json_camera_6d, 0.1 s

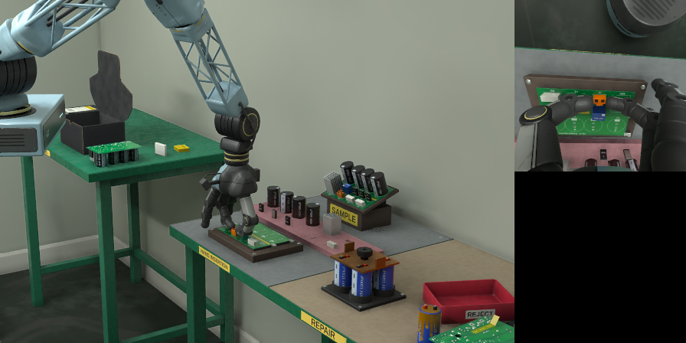R -54 147 2093, -3 95 30, -55 -26 80, 18, tips 0 -23 156, 30 96 175, 0 19 160, -30 95 176. Base. Camera 748, 0 -96 -27
{"arm": {"position": [-0.054, 0.147, 2.093], "rotation": [-0.837, 0.142, -0.528, -0.546, -0.262, 0.796], "gripper": 0.018, "thumb": [0.000, -0.023, 0.156], "index": [0.030, 0.096, 0.175], "middle": [0.000, 0.019, 0.160], "ring": [-0.030, 0.095, 0.176]}, "base": [0.000, 0.000, 0.000]}

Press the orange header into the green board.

{"arm": {"position": [-0.047, 0.133, 2.088], "rotation": [-0.859, 0.129, -0.496, -0.511, -0.270, 0.816], "gripper": 0.023, "thumb": [0.000, -0.026, 0.156], "index": [0.030, 0.098, 0.174], "middle": [0.000, 0.022, 0.159], "ring": [-0.030, 0.098, 0.174]}, "base": [0.000, 0.000, 0.000]}
